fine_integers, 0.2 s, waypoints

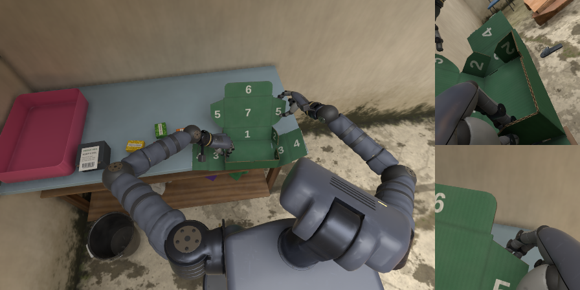R 669 -148 159, 24 59 -78, 95 1 30, 62, tips 15 8 124, 24 86 125, 6 86 125, -10 40 66, -21 39 59. L 504 107 46, 2 -16 -99, -13 98 -16, 0, tips 14 -39 124, 24 -48 125, 7 -53 126, -10 -43 56, -22 -41 51. Base. Camera -15 152 972, 52 -1 -85, -5 -100 -2
66921,-14783,15894,-18462,-20556,-9256,6232,1547,826,12398,2352,8560,12513,636,8556,12521,-985,4005,6566,-2091,3889,5915,50399,10743,4578,-2044,31180,-2510,0,1397,-3939,12359,2414,-4845,12515,693,-5302,12551,-1003,-4292,5590,-2171,-4147,5108,0,0,0

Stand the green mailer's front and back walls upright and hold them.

63766,-14682,17280,-18441,-20527,-9295,6217,1575,877,12398,2352,8514,12516,645,8624,12471,-991,4013,6544,-2058,3890,5914,50302,10829,3720,-2053,31192,-2446,0,2675,-7144,10752,1755,-3157,11754,395,-3204,11153,-1036,-4237,5604,-2101,-4063,5185,-6,-1,-1
